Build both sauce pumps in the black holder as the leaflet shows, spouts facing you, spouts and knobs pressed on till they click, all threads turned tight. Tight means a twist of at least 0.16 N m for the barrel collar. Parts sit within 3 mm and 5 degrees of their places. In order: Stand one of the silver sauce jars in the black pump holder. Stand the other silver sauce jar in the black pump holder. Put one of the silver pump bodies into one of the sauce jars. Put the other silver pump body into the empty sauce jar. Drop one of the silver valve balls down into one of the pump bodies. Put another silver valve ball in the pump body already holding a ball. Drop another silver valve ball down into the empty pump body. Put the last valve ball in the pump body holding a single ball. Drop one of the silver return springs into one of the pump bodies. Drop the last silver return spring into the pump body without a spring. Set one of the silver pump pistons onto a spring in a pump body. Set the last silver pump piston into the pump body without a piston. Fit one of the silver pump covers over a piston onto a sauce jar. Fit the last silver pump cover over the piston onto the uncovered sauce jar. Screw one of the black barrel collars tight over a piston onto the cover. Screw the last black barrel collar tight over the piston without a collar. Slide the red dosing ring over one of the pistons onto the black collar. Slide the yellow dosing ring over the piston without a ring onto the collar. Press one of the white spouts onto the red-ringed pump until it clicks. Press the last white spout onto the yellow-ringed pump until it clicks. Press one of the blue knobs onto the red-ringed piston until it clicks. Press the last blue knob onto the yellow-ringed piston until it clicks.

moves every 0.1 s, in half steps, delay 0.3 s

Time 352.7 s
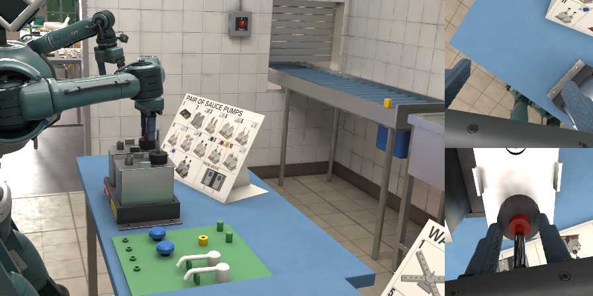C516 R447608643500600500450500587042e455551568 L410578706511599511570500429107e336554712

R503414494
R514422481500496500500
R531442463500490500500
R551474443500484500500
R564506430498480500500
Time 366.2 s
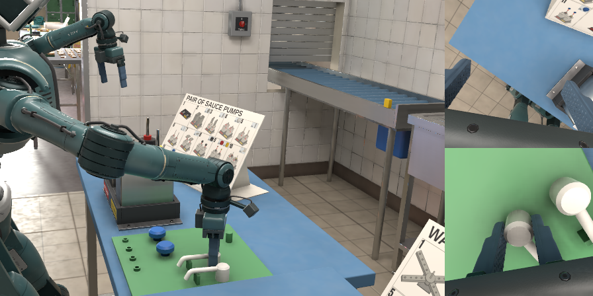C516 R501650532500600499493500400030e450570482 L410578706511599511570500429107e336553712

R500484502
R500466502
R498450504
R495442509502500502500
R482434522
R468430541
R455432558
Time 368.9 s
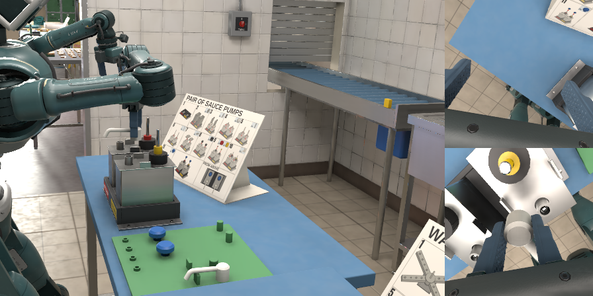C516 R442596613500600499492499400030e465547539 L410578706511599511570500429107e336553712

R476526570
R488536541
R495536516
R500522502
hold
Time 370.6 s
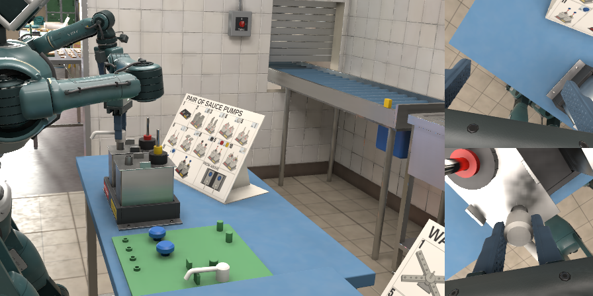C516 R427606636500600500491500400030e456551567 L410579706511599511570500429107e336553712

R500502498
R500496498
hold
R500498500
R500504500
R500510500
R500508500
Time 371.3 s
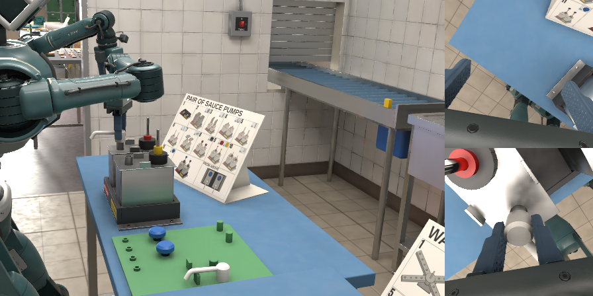C516 R427606636500600500491500400030e456551566 L410579706511599511570500429107e336553712

hold
hold
R500508500
R500518500
R500520500
R500516500
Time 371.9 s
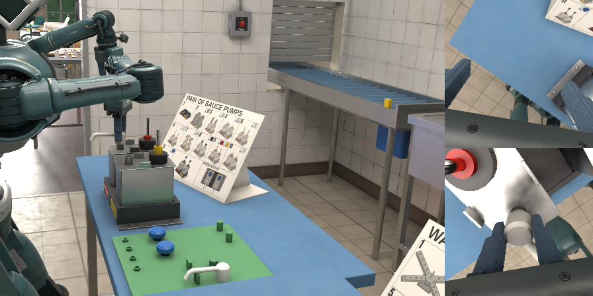C516 R427607636500600500491500400030e456552566 L410578706511599511570500429107e336553712

R500512500
R500512500
R500516500
R500520500
hold
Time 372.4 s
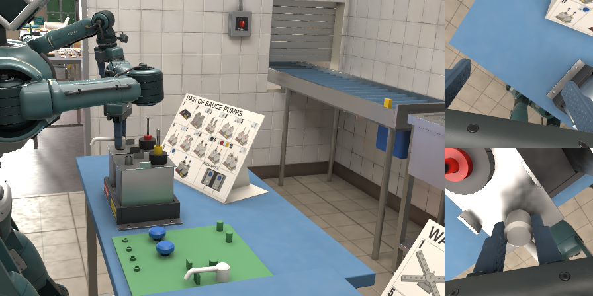C516 R427611636500600500491500400030e456554566 L410578706511599511570500429107e336553712

hold
R502512500
R502504500
R502500500
hold
hold
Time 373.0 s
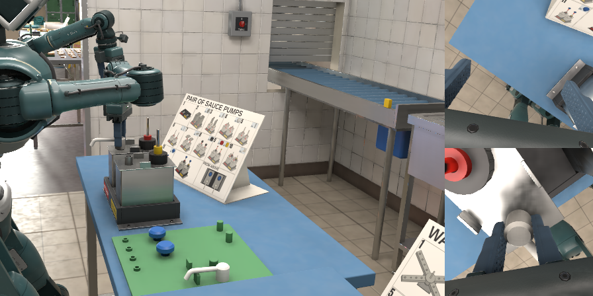C516 R427611636500600500491500400030e456554567 L410579705511599511570500429107e335553712

R500498500
R500496500
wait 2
R500498500500500500517
hold
R500498500
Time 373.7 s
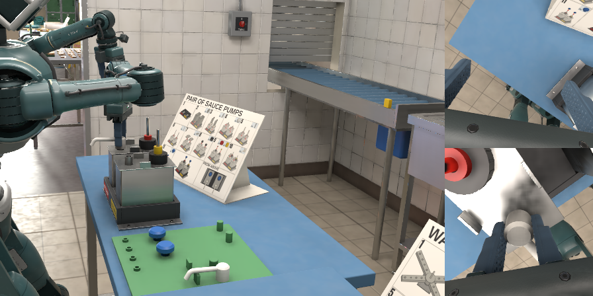C516 R427611636500600500491500400030e456554566 L410579706511599511570500429107e336553712

hold
R500496500
R500480500
R500460498
R501444494
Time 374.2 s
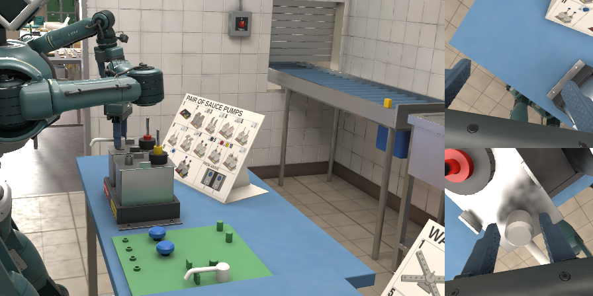C516 R427611636500600500491500400047e456553566 L410578706511599511570500429107e336553712

R507438483
R518452454
R529474423500500500503
R540494406
R543508402
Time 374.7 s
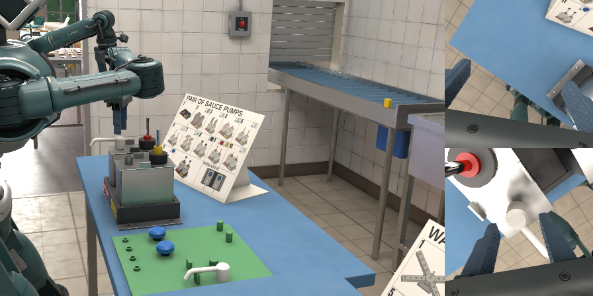C516 R428599634500600500491500400047e457548565 L410579706511599511570500429107e336553712

R545520403
R549524403
R554528405
R554530407e499516396
R554532411
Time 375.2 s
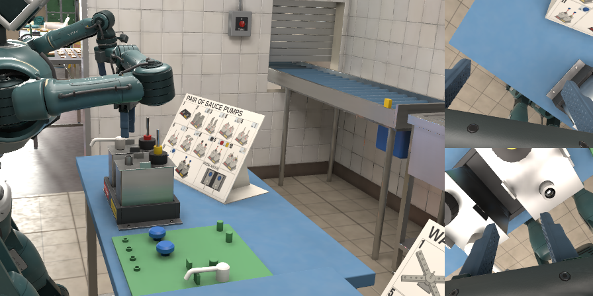C516 R439598610500600501491501400050e465548539 L410579706511599511570500429107e335553712

R558532412
R560532412
R560534412498500500500
R560536414
R563536416
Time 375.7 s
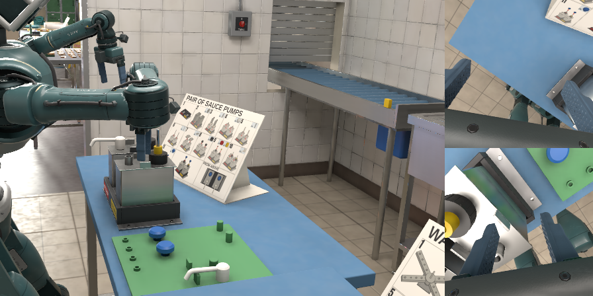C516 R454606585500600501491501400050e464554510 L410578706511599511570500429107e336553712

R563536418
R563538418e465510443
R563538418e468504453
R563538418
R565538420
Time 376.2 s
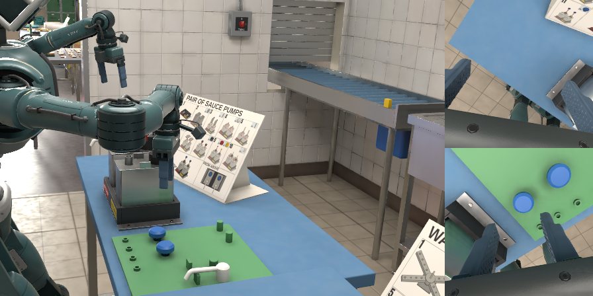C516 R471616562500600500491500400050e455560488 L410578706511599511570500429107e336553712

R565538420
R565538418
R563538418
R559538422
R556534427
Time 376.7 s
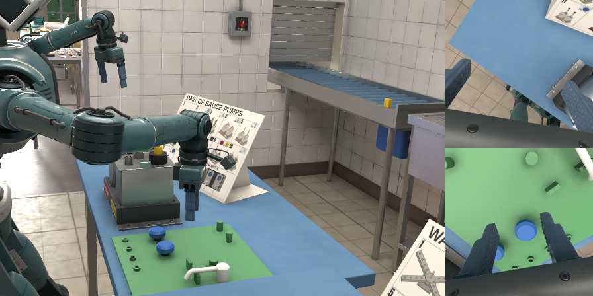C516 R489626540500600500491500400050e447562477 L410578706511599511570500429107e336554712

R543528442
R529518461
R514508483
hold
hold
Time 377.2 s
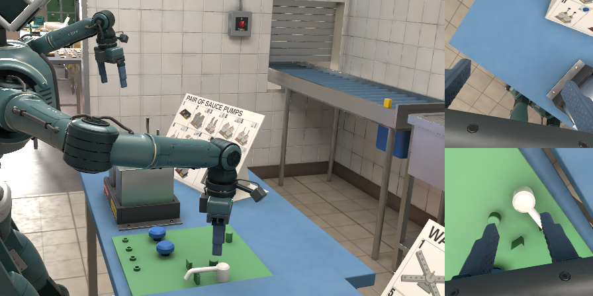C516 R504636519499600500491500400050e445565475 L410578706511599511570500429107e336554712

hold
R500516502500496500500
R502534504500494500500
R502542504500496500500
R500540502
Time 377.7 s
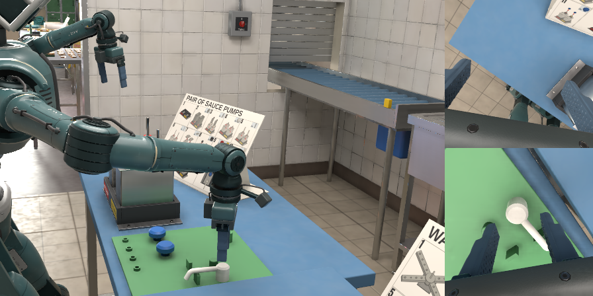C516 R506637517500600500491500400050e445565475 L410578706511599511570500429107e336554712

R500538500e503506506
R500534500e503504506
R500518500
hold
R500500500
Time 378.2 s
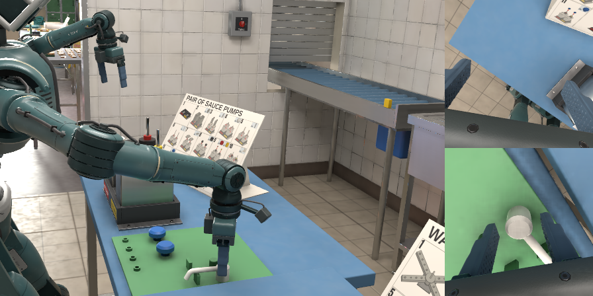C516 R506647518500600500494500400050e447568478 L410578706511599511570500429107e336553712

R500500500500500500469
hold
hold
hold
hold
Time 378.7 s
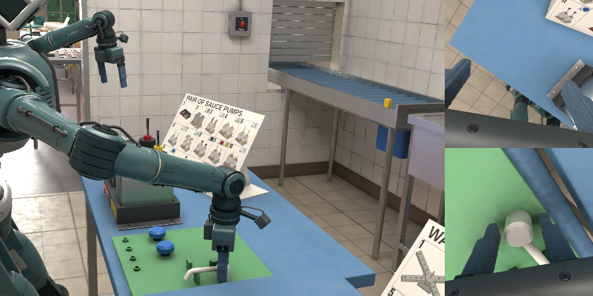C516 R506650518500600500494500400042e447569478 L410579706511599511570500429107e336553712

hold
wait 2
R500484500
R500466500
R500450502
R496442504
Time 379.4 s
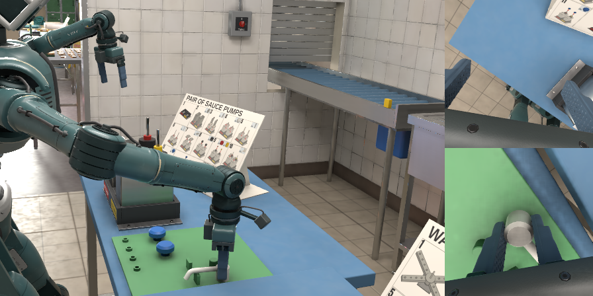C516 R506650518500600500494500400030e447569478 L410579706511599511570500429107e336553712

R488438517
R475438534
R461440552
R452444567
R447448577
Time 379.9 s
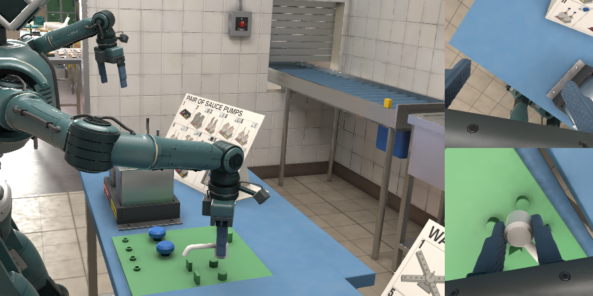C516 R504635521500600500494500400030e446565476 L410578706511599511570500429107e336553712

R445452579e515482515
R443454579500502502500
R441456580
R441460582
R443460581
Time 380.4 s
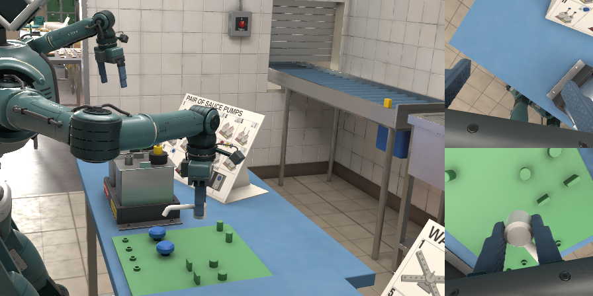C516 R490620540501600500493500400030e447560477 L410579706511599511570500429107e336553712

R441462582
R441464582e533482555
R441466584e534478563
R441466584500502500500e532476569
R439468584
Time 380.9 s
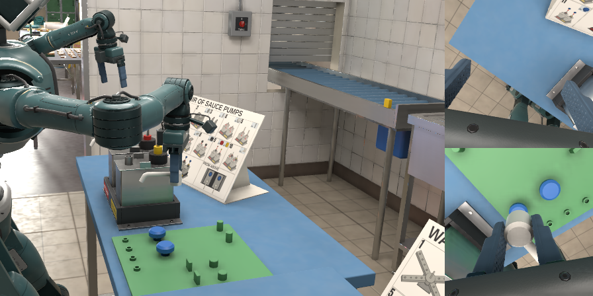C516 R474609562500600500493500400030e455557487 L410578706511599511570500429107e336553712

R437472584
R440476586
R439480584
R445492575
R455504562502502502500
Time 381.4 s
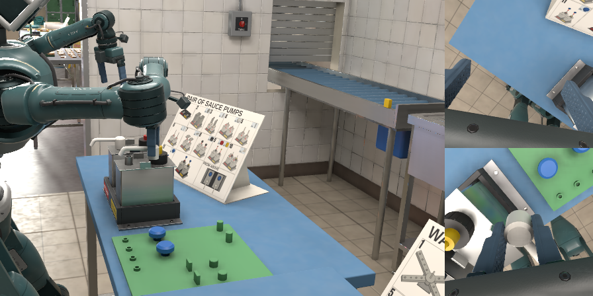C516 R457600585500600499492499400030e463551508 L410579706511599511570500429107e336553712

R473518539
R489528515
R498520502
R500508500
hold
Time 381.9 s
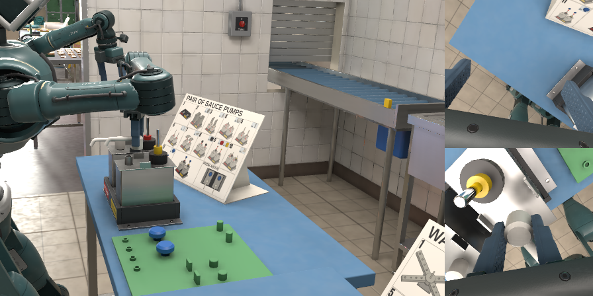C516 R446601601499600500491500400030e466550528 L410579706511599511570500429107e336553712

hold
R484502501500498498500
R470506501e499494512
R472510503500498500500e499496512
R482514502500498502500
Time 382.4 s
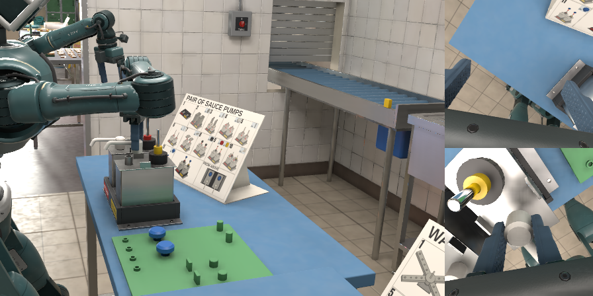C516 R445603601500600500491500400030e466551528 L410579706511599511570500429107e336553712

R492516499
R498514498
R500508500
hold
hold
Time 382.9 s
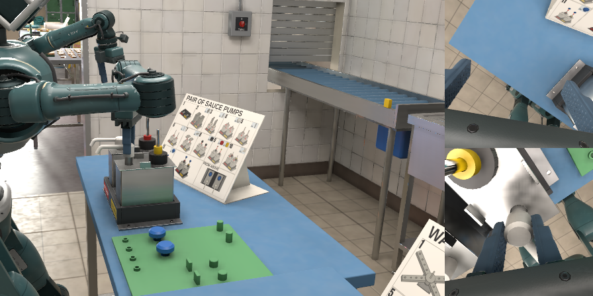C516 R440606601500600500493500400030e466552530 L410579706511599511570500429107e336553712

hold
R500508500
R500518500
R500520500
R500516500
R500514500
R500512500
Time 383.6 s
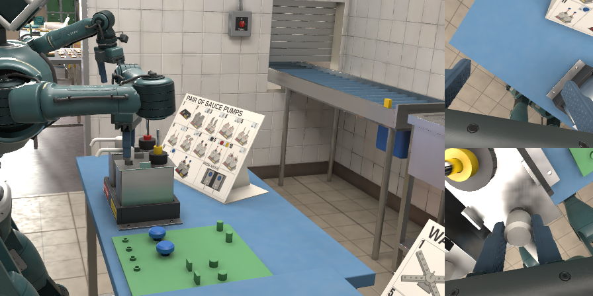C516 R440609601500600500493500400030e466553530 L410579706511599511570500429107e336553712

R500516500
R500518500
R500518500
hold
R502518500
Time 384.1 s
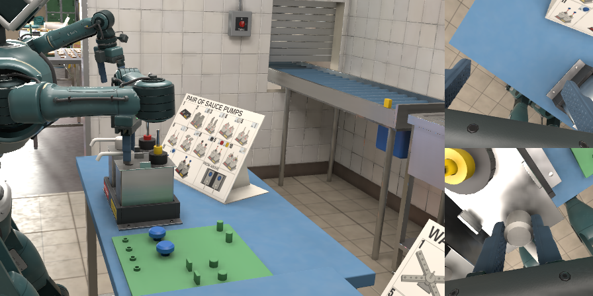C516 R440611601500600500493500400030e466554530 L410578705511599511570500429107e336553712

hold
R502516500
R502510500
R500502500
R500500500
R500498500
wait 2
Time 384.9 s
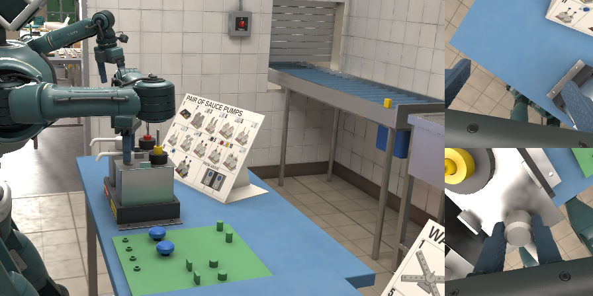C516 R440611601500600500493500400030e466555530 L410579706511599511570500429107e336553712

R500498500500500500517
hold
hold
hold
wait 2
R500490500
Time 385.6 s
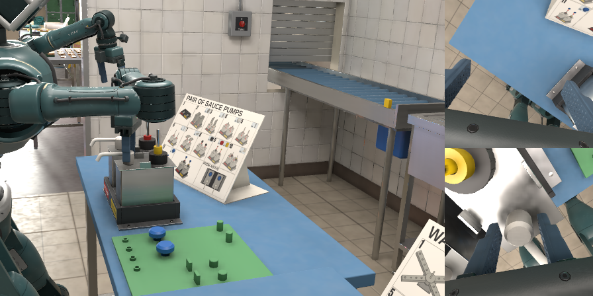C516 R440611601500600500493500400047e466554530 L410578706511599511570500429107e336553712

R500472500
R500456498
R502444496
R512450483
R526470459498498500500
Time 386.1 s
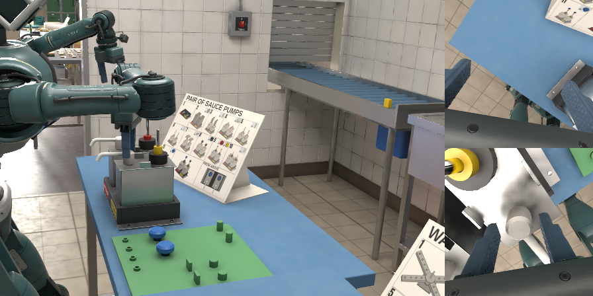C516 R440607601500600500493500400047e466553530 L410578706511599511570500429107e336553712

R539494438498496500517
R547516425500496500500
R549536421500496500500
R547550425500496500500e480524415
R546560430500496500500
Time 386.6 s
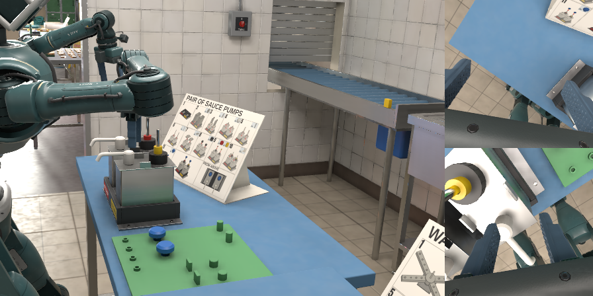C516 R446599591500600500494500400052e465549521 L410579706511599511570500429107e336553712

R542566434
R537574442498498500500
R533582449498496500500
R527586461
R518588472
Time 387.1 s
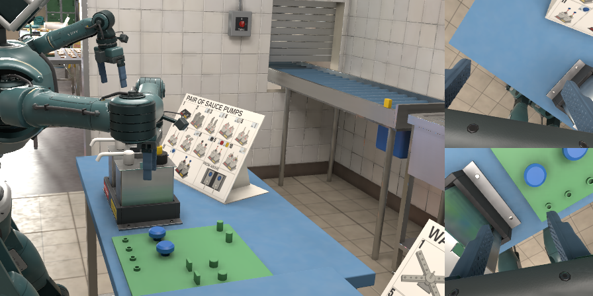C516 R459614571500600500498500400064e460557497 L410578706511599511570500429107e336553712

R509576485500500498500
R503556494
R502532500
R500514500
hold
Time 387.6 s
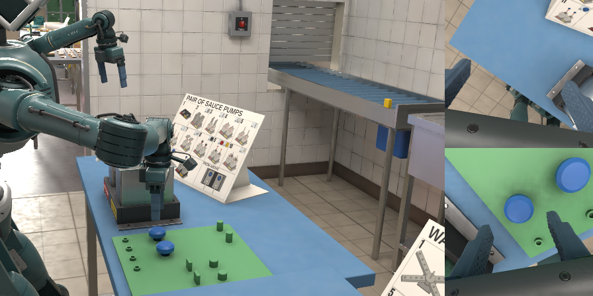C516 R464636563500600500499500400064e456567490 L410578706511599511570500429107e336553712

hold
hold
R500514500
R500528500
R500534500
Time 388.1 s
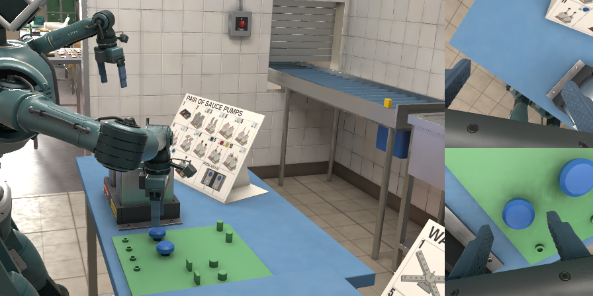C516 R464639563500600500499500400064e456569490 L410578706511599511570500429107e336553712

R500534502
R500534502e503508508
R500530500
R500516500
R500506500
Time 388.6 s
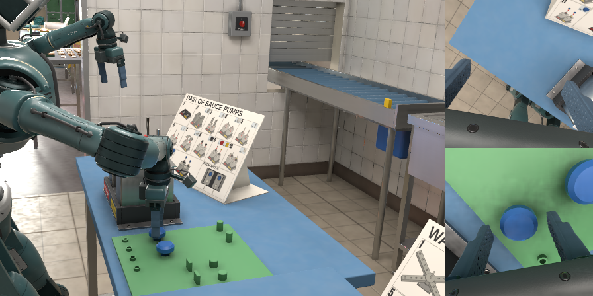C516 R464647564500600500499500400064e456572491 L410578706511599511570500429107e336553712

hold
R500500500500500500468
hold
hold
hold
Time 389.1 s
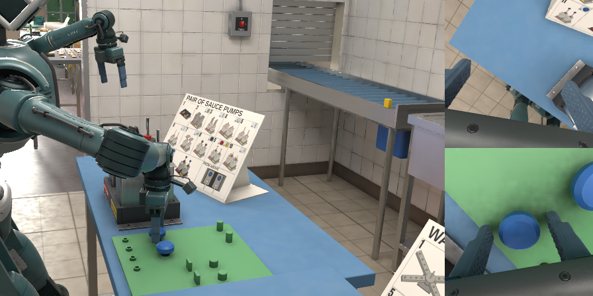C516 R464650564500600500499500400063e456573492 L410579706511599511570500429107e336553712

hold
hold
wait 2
R500484500
R500464500
R500446500
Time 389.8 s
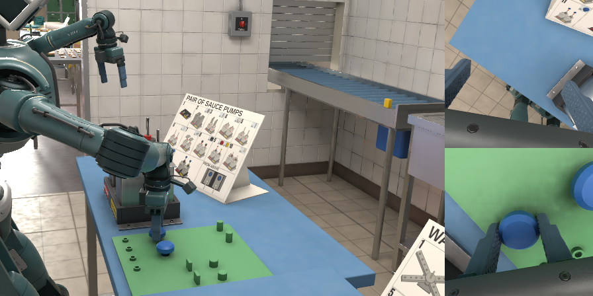C516 R464650564500600500499500400043e456573492 L410579706511599511570500429107e336553712

R498430502
R493414511
R486406521
R477406536
R470414551e524460544 Le500502500
